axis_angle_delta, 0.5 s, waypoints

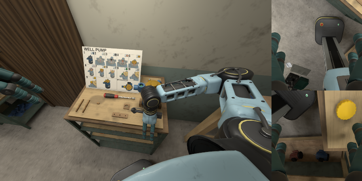R 279 -186 873, -15 -3 -99, 77 -63 -10, 112, tips 18 -64 131, 19 65 131, -19 64 131, -19 -65 131. L 362 196 1205, 0 0 -100, 0 -100 0, 112, tips 19 66 131, 19 -66 131, -19 -66 131, -19 66 131. Base. Head -24 49. Camera 124 -32 1391, 60 -27 -75, -41 -91 0

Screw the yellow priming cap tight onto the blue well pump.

right position: 1.6 0.0 1.1; rotation: 0.04 -0.08 1.00 8.1; gripper: 7.0; thumb: 0.0 2.2 0.0; index: 0.0 -2.2 0.0; middle: 0.0 -2.2 0.0; ring: 0.0 2.2 0.0
left position: 0.0 0.0 0.0
base: 0.0 0.0 0.0
